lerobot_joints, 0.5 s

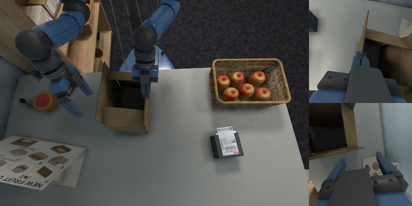R joints 0 20 106 14 -100 -85, 612 -165 342, 43 24 -87, 90 -5 43, 94. L joints -23 7 107 -10 -81 18, 559 52 260, 56 -5 -83, -7 -100 1, 7. Torso joints 824. Base. Camera 791 99 879, -30 -2 -95, 3 100 -3
{"right_j1.pos": 0.3, "right_j2.pos": 19.7, "right_j3.pos": 106.5, "right_j4.pos": 13.9, "right_j5.pos": -99.6, "right_j6.pos": -85.1, "right_grip.pos": 100, "left_j1.pos": -23.3, "left_j2.pos": 6.9, "left_j3.pos": 106.6, "left_j4.pos": -10.4, "left_j5.pos": -81.1, "left_j6.pos": 18.0, "left_grip.pos": 8, "t1.pos": 823.8, "forward.pos": 0.0, "left.pos": 0.0, "turn_left.pos": 0.0}

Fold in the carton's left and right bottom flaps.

{"right_j1.pos": 0.2, "right_j2.pos": 19.7, "right_j3.pos": 106.5, "right_j4.pos": 13.9, "right_j5.pos": -99.6, "right_j6.pos": -85.1, "right_grip.pos": 100, "left_j1.pos": -22.7, "left_j2.pos": 6.9, "left_j3.pos": 106.7, "left_j4.pos": -9.8, "left_j5.pos": -81.0, "left_j6.pos": 17.0, "left_grip.pos": 32, "t1.pos": 823.8, "forward.pos": 0.1, "left.pos": 0.0, "turn_left.pos": 0.0}
